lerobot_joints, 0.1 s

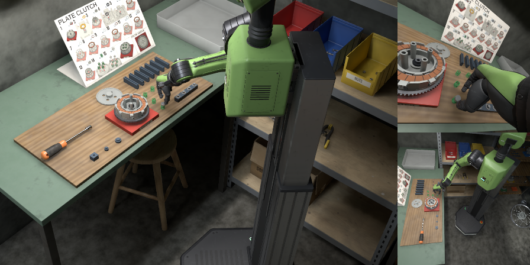R joints -27 42 126 -87 88, 318 -385 918, 4 2 -100, 45 -89 0, 14, tips 15 26 125, 15 67 126, 6 44 74, -10 41 66. Torso joints 826. Base. Camera 318 1284 2317, -6 -72 -69, -100 5 4
{"j1.pos": -26.8, "j2.pos": 42.0, "j3.pos": 125.7, "j4.pos": -86.8, "j5.pos": 87.8, "grip.pos": 15, "thumb_x.pos": 14.7, "thumb_y.pos": 26.0, "thumb_z.pos": 124.8, "index_x.pos": 15.4, "index_y.pos": 66.7, "index_z.pos": 125.8, "middle_x.pos": 6.3, "middle_y.pos": 43.8, "middle_z.pos": 74.2, "ring_x.pos": -10.0, "ring_y.pos": 40.5, "ring_z.pos": 65.8, "t1.pos": 826.2, "forward.pos": 0.0, "left.pos": 0.0, "turn_left.pos": 0.0}

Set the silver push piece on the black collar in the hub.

{"j1.pos": -27.1, "j2.pos": 42.1, "j3.pos": 125.5, "j4.pos": -86.2, "j5.pos": 87.7, "grip.pos": 15, "thumb_x.pos": 14.8, "thumb_y.pos": 25.9, "thumb_z.pos": 124.8, "index_x.pos": 15.2, "index_y.pos": 67.0, "index_z.pos": 125.8, "middle_x.pos": 6.2, "middle_y.pos": 43.6, "middle_z.pos": 74.1, "ring_x.pos": -10.0, "ring_y.pos": 40.5, "ring_z.pos": 65.9, "t1.pos": 826.2, "forward.pos": 0.0, "left.pos": 0.0, "turn_left.pos": 0.0}
